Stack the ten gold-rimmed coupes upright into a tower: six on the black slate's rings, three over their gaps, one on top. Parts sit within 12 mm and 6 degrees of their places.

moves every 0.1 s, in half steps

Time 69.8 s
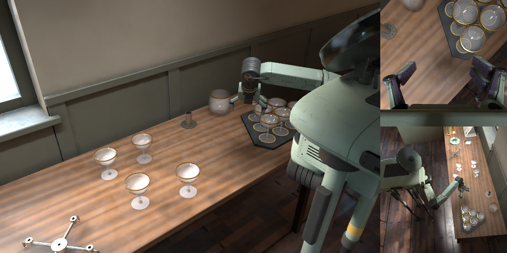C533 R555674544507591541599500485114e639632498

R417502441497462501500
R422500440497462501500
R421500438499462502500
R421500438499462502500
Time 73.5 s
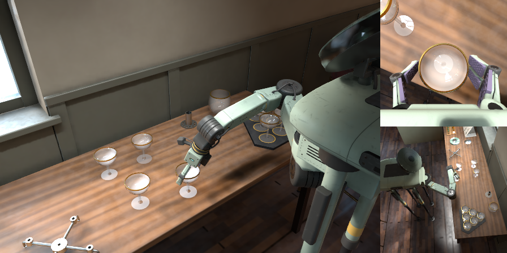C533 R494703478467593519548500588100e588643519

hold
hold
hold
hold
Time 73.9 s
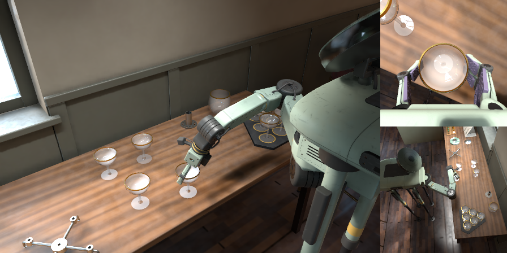C533 R494703478467592519548500588089e588643519

R500500500500500500492
hold
hold
hold
hold
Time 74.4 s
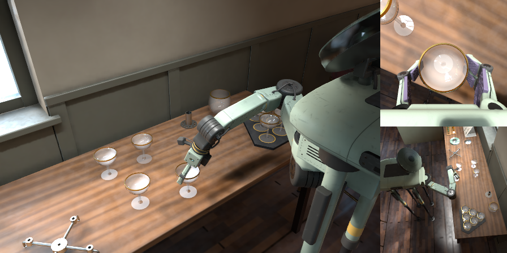C533 R494703478467592519548500588089e588643519

R500486500
R502466501500502500500e503492499
R504442506
R508426512500504500500
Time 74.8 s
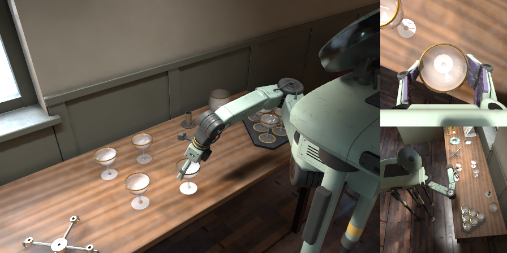C533 R494696479467592519549500587088e589641518

R515418529500508500500
R525418546500514500500
R538424561500520500500
R547434570500524500500
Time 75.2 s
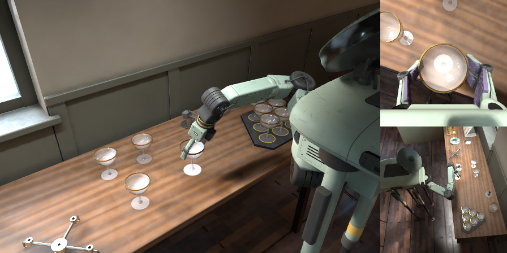C533 R499679488469592522557500582088e598634516

R556444576500526500500
R559454577501526498500
R566466578501528498500
R570476578500530500500
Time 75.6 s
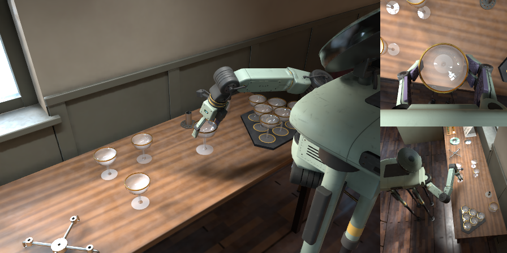C533 R512668504474593527572500569088e613631512

R574484575500528500500e567512478
R578488575501528498500e564514476
R581490574501530498500
R581488574500530500500
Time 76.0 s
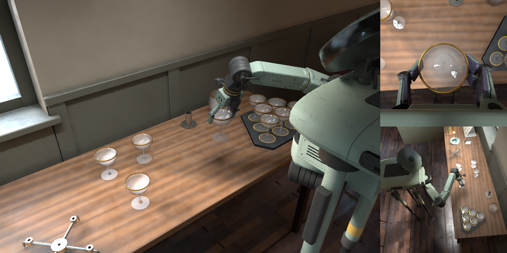C533 R527666519479593531584500554088e628634506

R580488571502528501500
R581490569503526499500
R583490568501526498500
R583488568500526500500
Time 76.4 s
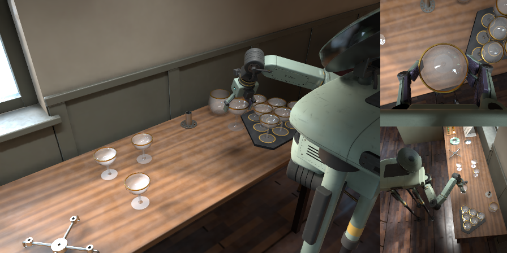C533 R547663536487593535594500534088e639635499

R581488568500524500500
R583490568501524498500
R585492569501522498500
R584494567501522498500e523510482
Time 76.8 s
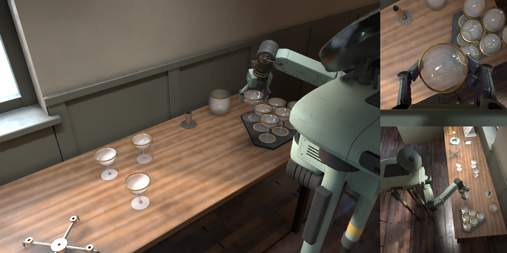C533 R565661551493593537599500517088e646636494

R585496569500522500500
R583498568503520499500
R583498568503518499500
R583500568503518499500
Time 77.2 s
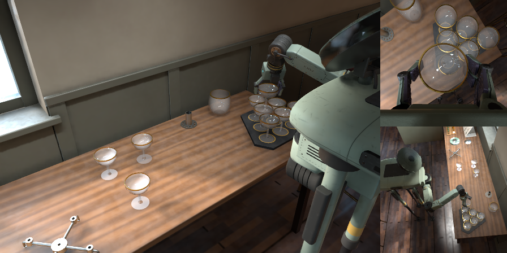C533 R583661566499593537600500502088e649638491

R581500568500516500500
R580500567500514500500
R577502563503514499500
R569504560503512499500
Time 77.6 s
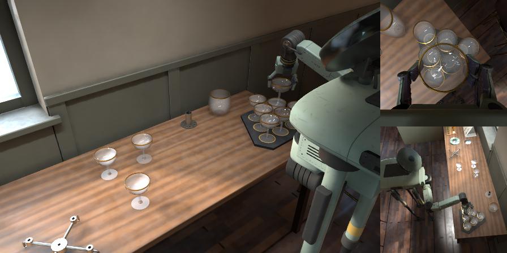C533 R599661579503593537600500492088e650638491

R557506550503510499500
R544504539501508498500
R530502527
R517500516503502499500
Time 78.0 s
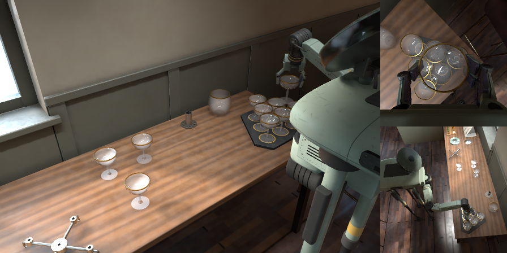C533 R611662589506593537599500485088e648638492

R506500507
hold
R500500500
hold
R500502500
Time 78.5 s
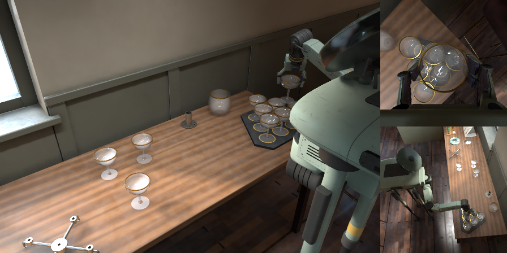C533 R612663590506592538599500484088e648638492

R498512499
R500524500
R500530500
R500532500
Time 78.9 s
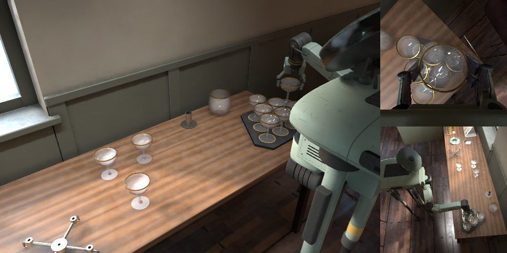C533 R612666590506592538599500484088e649640492

R501524498
R501514498
hold
R500502500
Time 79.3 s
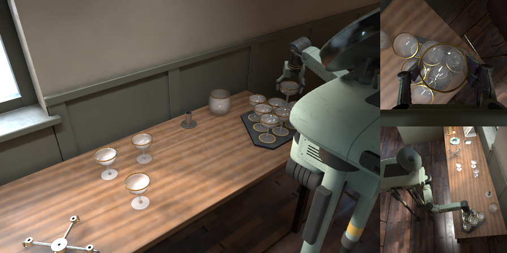C533 R612671590506592538599500484089e650642491

hold
hold
R500502500500500500514
hold
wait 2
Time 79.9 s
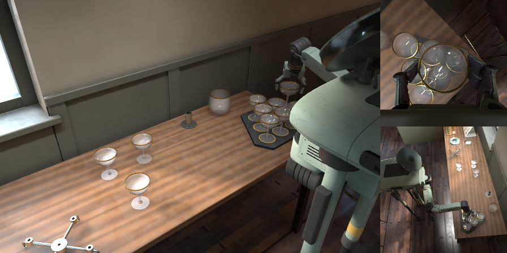C533 R612671590506592538599500484097e650642491

hold
hold
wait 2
R498484499
R497466501
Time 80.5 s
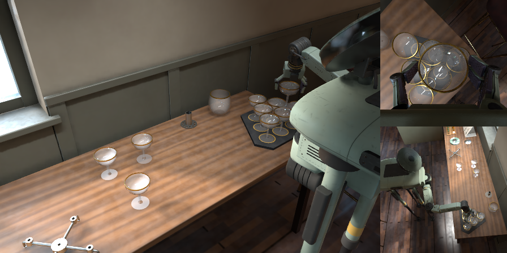C533 R612670590506592538599500484103e650642491

R496444500
R493432497500498500511
R481434494500496500500e480468511
R463442490500494500500e479476512
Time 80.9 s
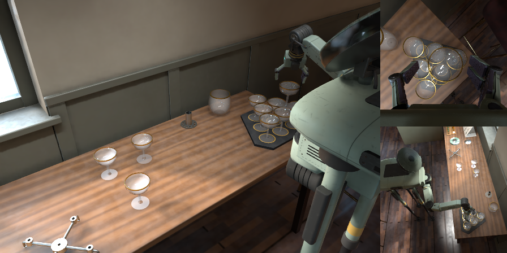C533 R610657589506592538599500486108e646635493

R439464485500490500500
R420480479500486500500
R404492474500484500500
R400500473502482501500
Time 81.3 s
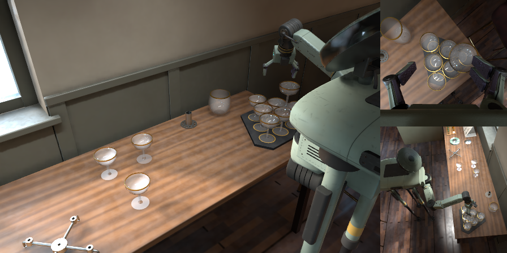C533 R594651585502592538600500495114e642632496

R397506471502480501500
R398510469500480500500
R398514469500480500500
R399518470502480501500
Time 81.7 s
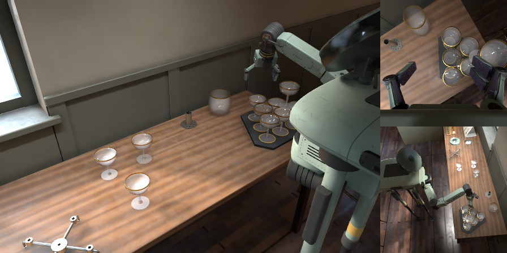C533 R572653578497592539600499510114e637632500

R398520469502480501500
R399520470502480501500
R401520471499478502500
R402520469499478502500
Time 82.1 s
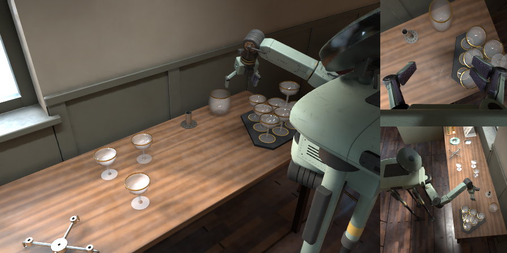C533 R550657572490591539597499525114e629633505

R401520466502480501500e455516528
R401520466502480501500e450516528
R401520466501480503500e447506524
R401520466501478503500e446504522
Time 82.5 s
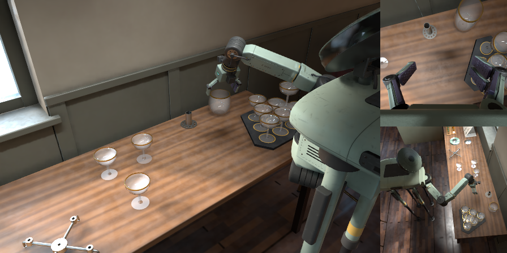C533 R528662564484591538592500539114e618635511

R402520464502478501500e444506521
R402520464502480501500e440510521
R400520464501480503500e434506519
R403522463499480502500e436506515
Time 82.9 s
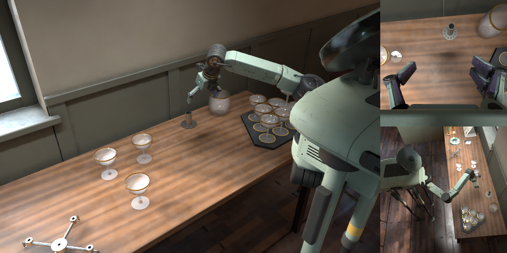C533 R506666557478591536585500553114e605637515

R405520462502480501500e432508513
R402520460502480501500
R401520462501482503500
R404520461501482503500
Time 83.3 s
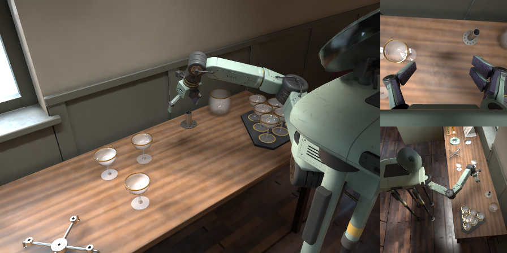C533 R485671548473590533576500565114e589638518

R402522460501482503500
R404524461501482503500
R404526459501482503500
R408532461502484501500
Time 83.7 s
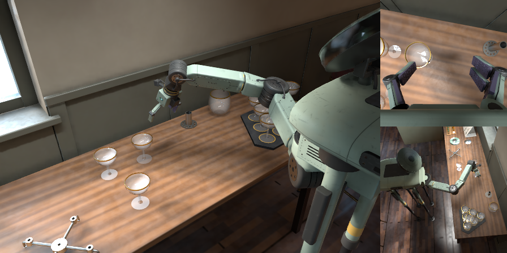C533 R467675541468590529568500573114e572640517

R417538465502486501500
R426542469501488503500
R439540475501490503500
R458532481501492503500
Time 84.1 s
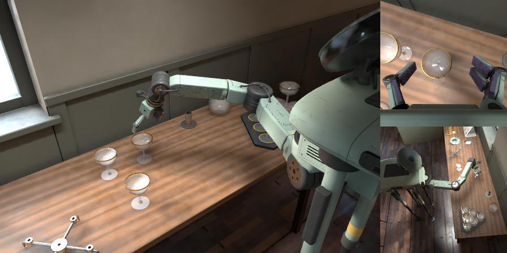C533 R448685532465590526560500580114e559644515

R471524487
R483514494
R491506496500498500500
hold
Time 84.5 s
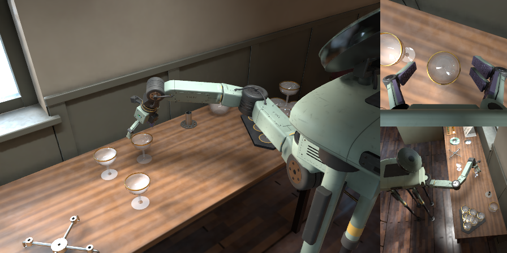C533 R443688530464590526558500582114e555646514

hold
hold
hold
R502512501
R503524499
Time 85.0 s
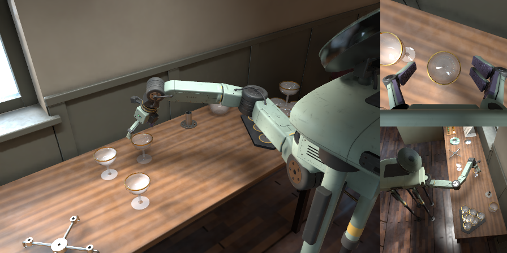C533 R444689530463590526557500582114e556646514

R503538497
R503546497
R503544499
R502540501500500500490
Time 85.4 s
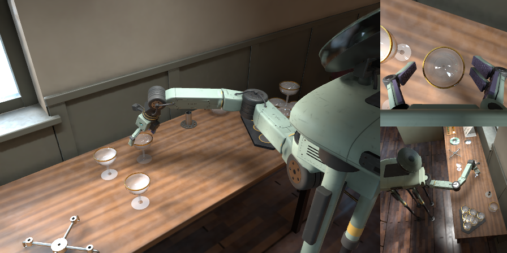C533 R444698530464590526557500582114e557651515

R500528500
R500518500
R500508500
hold
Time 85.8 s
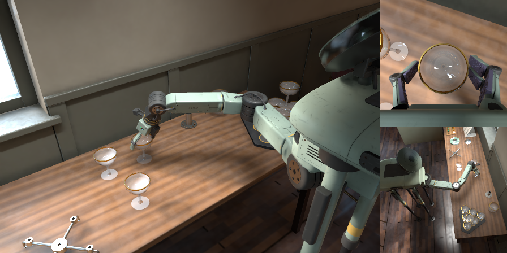C533 R444702530463589526557500582104e557653515

R500500500500500500480
hold
hold
hold
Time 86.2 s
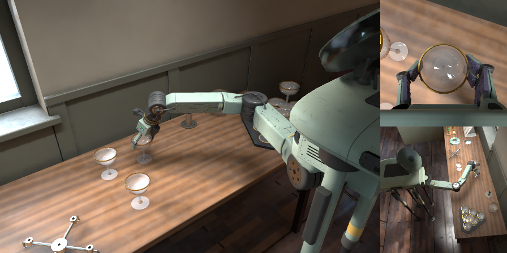C533 R444702530463589526557500582090e557653515

hold
hold
hold
R500500500500500500490
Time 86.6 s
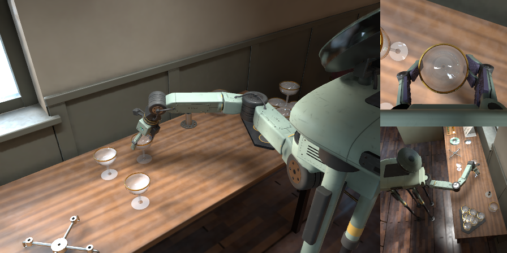C533 R444702530463589526557500582090e557653515

hold
hold
hold
hold
R500486500
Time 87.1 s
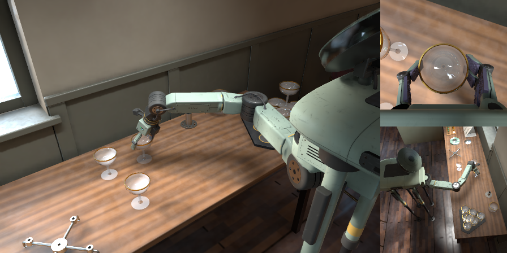C533 R444702530464590526557500582090e557653515

R502468501
R505442502
R511424505
R527416512
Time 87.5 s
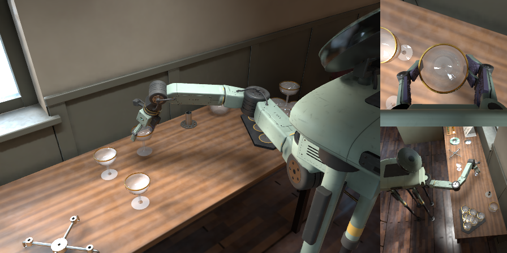C533 R446689531463589526557500582090e558648515

R547416523500502500500
R565424531500504500500e551470510
R574434536e561476510
R581444539500504500500e570484510
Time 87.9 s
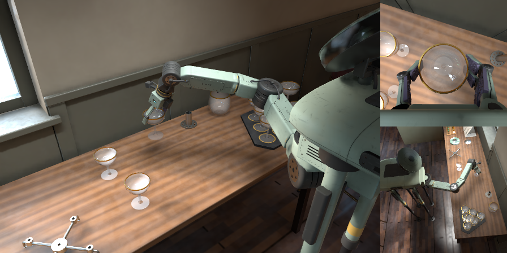C533 R460674538464589527559500581090e569641517

R585454541e569486507
R589466545500506500500
R591478546498506499500
R595486547498506499500
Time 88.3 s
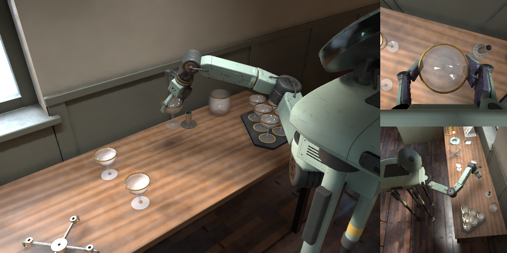C533 R480667547465589528562500578090e585639518

R596490545500508500500
R595492547501508498500
R595492547499508497500
R594492545498508499500
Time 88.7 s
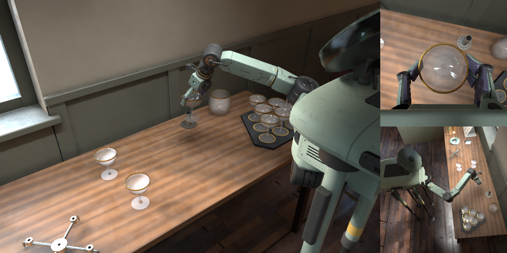C533 R501665557467589530567500574090e602639517

R596492545500508500500
R595492547500508500500
R595492547500508500500
R597492548501508498500e554512483
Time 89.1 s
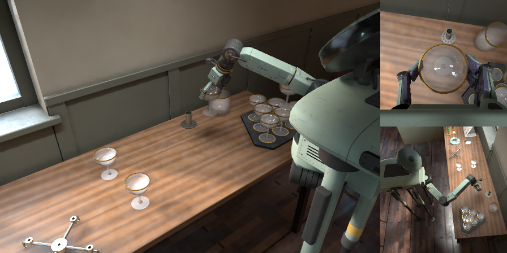C533 R521664568468589532571500570090e616641513

R598490546501508498500
R594492545500508500500
R594492545500508500500
R596492545500508500500
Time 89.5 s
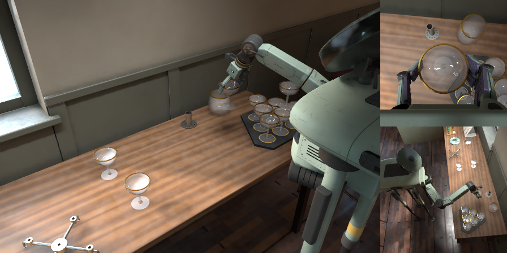C533 R540662576470589533574500567090e627643509

R596492545500506500500
R596492545501506498500
R596492545501506498500
R594492545500506500500
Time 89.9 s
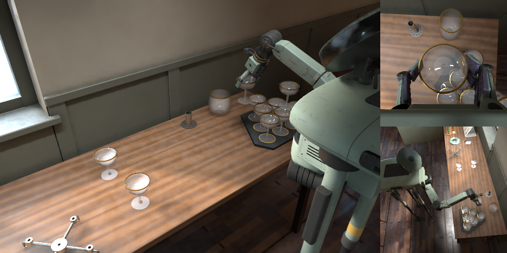C533 R563660588472589535578500563090e634643505

R595492543500506500500
R593492542
R584494538501504498500
R567498530
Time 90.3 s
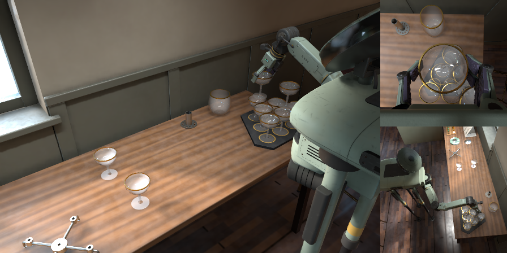C533 R582659596473590535579500561090e637642502

R555500525
R536498518
R522498510
R509500504
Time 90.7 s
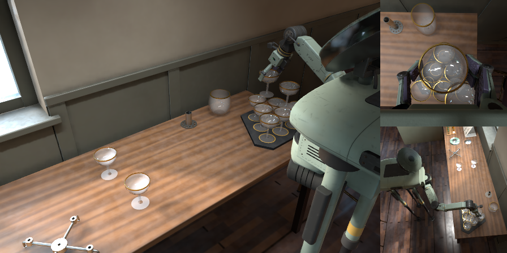C533 R589659600473590536580500560090e637642502

hold
hold
hold
R500510500
R500522500
